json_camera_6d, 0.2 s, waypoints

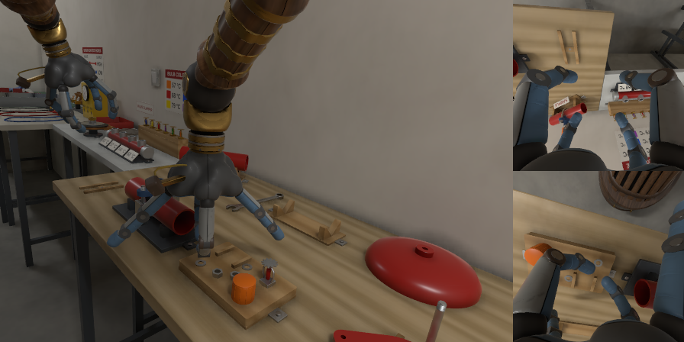R -101 136 565, -9 95 29, -24 -30 92, 23, tips 0 -22 163, 146 0 158, 0 21 163, -146 0 157. L -493 -164 916, 9 77 63, -100 9 3, 110, tips 0 65 179, 64 0 179, 0 -65 179, -65 0 178. Base. Camera 1238, 9 -95 -29
{"right": {"position": [-0.101, 0.136, 0.565], "rotation": [-0.967, -0.019, -0.255, -0.238, -0.301, 0.923], "gripper": 0.023, "thumb": [0.000, -0.022, 0.163], "index": [0.146, 0.000, 0.158], "middle": [0.000, 0.021, 0.163], "ring": [-0.146, 0.000, 0.157]}, "left": {"position": [-0.493, -0.164, 0.916], "rotation": [0.034, 0.629, -0.777, -0.995, 0.092, 0.031], "gripper": 0.110, "thumb": [0.000, 0.065, 0.179], "index": [0.064, 0.000, 0.179], "middle": [0.000, -0.065, 0.179], "ring": [-0.065, 0.000, 0.178]}, "base": [0.000, 0.000, 0.000]}

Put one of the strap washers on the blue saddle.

{"right": {"position": [-0.102, 0.148, 0.569], "rotation": [-0.965, -0.019, -0.260, -0.242, -0.301, 0.922], "gripper": 0.024, "thumb": [0.000, -0.022, 0.163], "index": [0.146, 0.000, 0.158], "middle": [0.000, 0.022, 0.163], "ring": [-0.146, 0.000, 0.157]}, "left": {"position": [-0.493, -0.164, 0.916], "rotation": [0.034, 0.629, -0.777, -0.995, 0.092, 0.031], "gripper": 0.110, "thumb": [0.000, 0.064, 0.179], "index": [0.065, 0.000, 0.179], "middle": [0.000, -0.065, 0.179], "ring": [-0.065, 0.000, 0.179]}, "base": [0.000, 0.000, 0.000]}
